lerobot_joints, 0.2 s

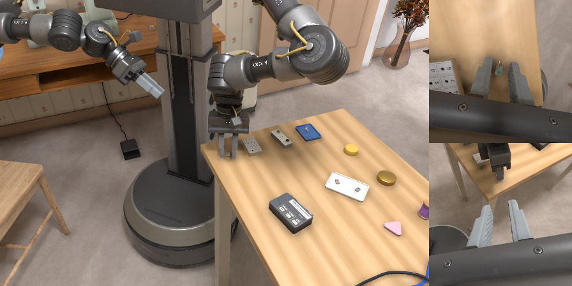R joints 65 14 -97 126 -33 -33 -125, 292 124 175, -4 80 -60, 90 29 33, 23. L joints 65 50 -120 135 -67 -57 12, 278 330 14, 20 8 -98, 35 -94 0, 23. Torso joints 808. Camera 1016 612 714, -70 -31 -64, -40 92 0
{"right_j1.pos": 65.0, "right_j2.pos": 13.9, "right_j3.pos": -96.9, "right_j4.pos": 126.1, "right_j5.pos": -33.2, "right_j6.pos": -32.8, "right_j7.pos": -125.3, "right_grip.pos": 21, "left_j1.pos": 65.3, "left_j2.pos": 50.0, "left_j3.pos": -119.9, "left_j4.pos": 135.5, "left_j5.pos": -66.7, "left_j6.pos": -57.2, "left_j7.pos": 12.0, "left_grip.pos": 21, "t1.pos": 807.7}

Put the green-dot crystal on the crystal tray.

{"right_j1.pos": 65.1, "right_j2.pos": 13.8, "right_j3.pos": -96.9, "right_j4.pos": 126.1, "right_j5.pos": -33.3, "right_j6.pos": -32.8, "right_j7.pos": -125.2, "right_grip.pos": 21, "left_j1.pos": 65.0, "left_j2.pos": 50.1, "left_j3.pos": -119.8, "left_j4.pos": 135.3, "left_j5.pos": -66.4, "left_j6.pos": -57.2, "left_j7.pos": 11.5, "left_grip.pos": 0, "t1.pos": 807.5}
